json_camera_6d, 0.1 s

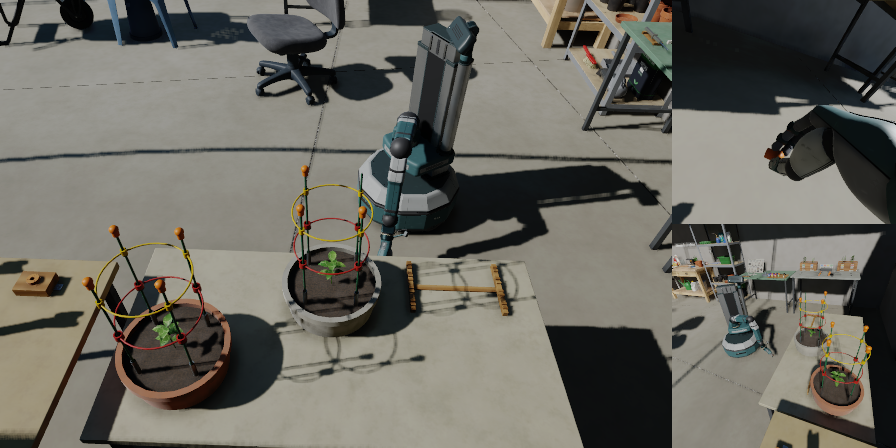R 253 211 2312, 25 82 51, -61 54 -58, 11, tips 15 34 124, 24 57 125, 6 62 126. Base. Camera 1911, 2 -70 -71
{"arm": {"position": [0.253, 0.211, 2.312], "rotation": [0.750, 0.164, -0.640, -0.611, 0.542, -0.577], "gripper": 0.011, "thumb": [0.015, 0.034, 0.124], "index": [0.024, 0.057, 0.125], "middle": [0.006, 0.062, 0.126]}, "base": [0.000, 0.000, 0.000]}

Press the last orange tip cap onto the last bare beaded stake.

{"arm": {"position": [0.247, 0.178, 2.268], "rotation": [0.806, 0.166, -0.569, -0.558, 0.536, -0.633], "gripper": 0.000, "thumb": [0.016, 0.047, 0.120], "index": [0.023, 0.052, 0.124], "middle": [0.006, 0.054, 0.122]}, "base": [0.000, 0.000, 0.000]}
